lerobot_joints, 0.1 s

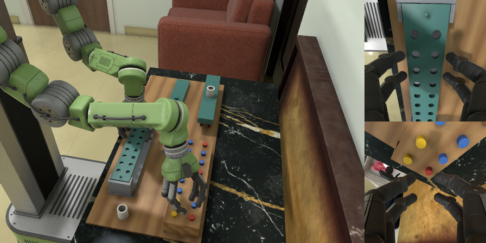R joints 4 8 34 61 130 103 103, 621 -311 845, 28 -33 -90, 77 64 0, 27, tips 18 -21 146, 18 22 146, -18 22 146, -18 -22 146. L joints -37 -5 32 78 132 132 -12, 402 -43 795, 0 -1 -100, 100 -1 0, 61, tips 18 39 146, 18 -38 146, -18 -38 146, -18 39 146. Torso joints 717. Base. Camera 668 -792 1597, -11 72 -69, 98 18 4
{"right_j1.pos": 3.7, "right_j2.pos": 8.3, "right_j3.pos": 34.4, "right_j4.pos": 60.7, "right_j5.pos": 129.7, "right_j6.pos": 103.1, "right_j7.pos": 102.6, "right_grip.pos": 22, "right_thumb_x.pos": 18.4, "right_thumb_y.pos": -21.3, "right_thumb_z.pos": 146.3, "right_index_x.pos": 18.4, "right_index_y.pos": 21.9, "right_index_z.pos": 146.5, "right_middle_x.pos": -18.4, "right_middle_y.pos": 21.9, "right_middle_z.pos": 146.5, "right_ring_x.pos": -18.4, "right_ring_y.pos": -21.9, "right_ring_z.pos": 146.5, "left_j1.pos": -36.6, "left_j2.pos": -5.1, "left_j3.pos": 32.1, "left_j4.pos": 78.2, "left_j5.pos": 131.8, "left_j6.pos": 132.3, "left_j7.pos": -12.4, "left_grip.pos": 48, "left_thumb_x.pos": 18.4, "left_thumb_y.pos": 38.5, "left_thumb_z.pos": 146.2, "left_index_x.pos": 18.4, "left_index_y.pos": -38.4, "left_index_z.pos": 146.4, "left_middle_x.pos": -18.4, "left_middle_y.pos": -38.1, "left_middle_z.pos": 146.4, "left_ring_x.pos": -18.4, "left_ring_y.pos": 38.5, "left_ring_z.pos": 146.3, "t1.pos": 716.8, "forward.pos": 0.0, "left.pos": 0.0, "turn_left.pos": 0.0}

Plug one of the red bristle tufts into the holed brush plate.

{"right_j1.pos": 4.0, "right_j2.pos": 8.4, "right_j3.pos": 33.7, "right_j4.pos": 60.6, "right_j5.pos": 130.3, "right_j6.pos": 101.9, "right_j7.pos": 103.2, "right_grip.pos": 4, "right_thumb_x.pos": 18.4, "right_thumb_y.pos": -19.3, "right_thumb_z.pos": 146.3, "right_index_x.pos": 18.4, "right_index_y.pos": 19.9, "right_index_z.pos": 146.5, "right_middle_x.pos": -18.4, "right_middle_y.pos": 19.9, "right_middle_z.pos": 146.5, "right_ring_x.pos": -18.4, "right_ring_y.pos": -19.9, "right_ring_z.pos": 146.4, "left_j1.pos": -35.5, "left_j2.pos": -7.0, "left_j3.pos": 36.3, "left_j4.pos": 79.2, "left_j5.pos": 127.6, "left_j6.pos": 138.4, "left_j7.pos": -15.1, "left_grip.pos": 57, "left_thumb_x.pos": 18.4, "left_thumb_y.pos": 44.3, "left_thumb_z.pos": 146.2, "left_index_x.pos": 18.4, "left_index_y.pos": -43.4, "left_index_z.pos": 146.4, "left_middle_x.pos": -18.4, "left_middle_y.pos": -44.2, "left_middle_z.pos": 146.4, "left_ring_x.pos": -18.4, "left_ring_y.pos": 43.5, "left_ring_z.pos": 146.3, "t1.pos": 716.8, "forward.pos": 0.1, "left.pos": 0.0, "turn_left.pos": 0.0}
